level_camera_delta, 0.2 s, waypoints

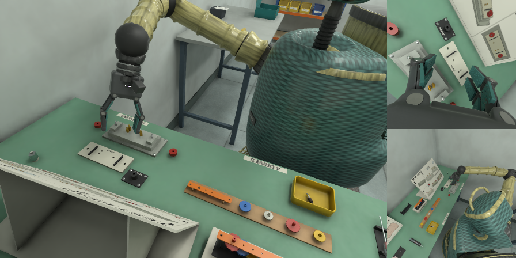R -185 414 494, -17 90 -41, -92 -30 -27, 76. Camera 1329, 4 64 76, 100 -6 0

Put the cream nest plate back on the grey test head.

R465507469545429504500
